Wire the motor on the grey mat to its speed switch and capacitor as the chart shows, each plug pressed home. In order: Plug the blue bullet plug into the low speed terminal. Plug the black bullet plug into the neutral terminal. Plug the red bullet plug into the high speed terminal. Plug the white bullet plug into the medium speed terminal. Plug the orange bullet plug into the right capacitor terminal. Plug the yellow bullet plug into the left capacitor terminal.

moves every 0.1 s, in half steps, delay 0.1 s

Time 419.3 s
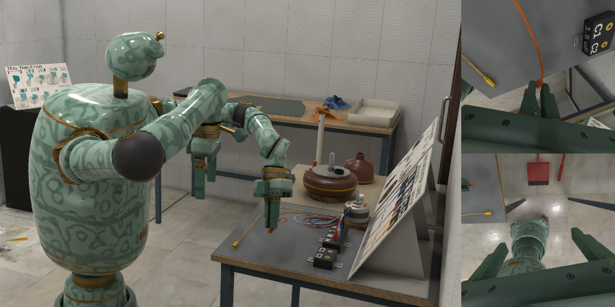C516 R487610552500600500483500401110e460570488 L532651590500592460555467423010e511594684

L576488465523540449500
L576494465523542449500
L574500467525542446500
L568506470525540446500
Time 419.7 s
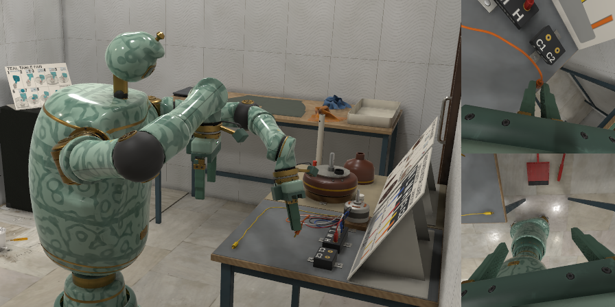C516 R487611552500600500483500401110e460570488 L548649583525593473516469406010e513590669

L562512470523542449500
L555518475523542449500
L547524479521540451500
L533530484518532461500
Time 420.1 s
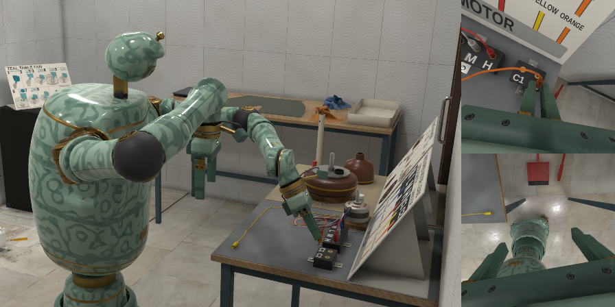C516 R487611552500600500483500401110e460570488 L561652577552583478477488403010e513593659

L523532489512522473500
L512522493505510486500e498510494
hold
hold
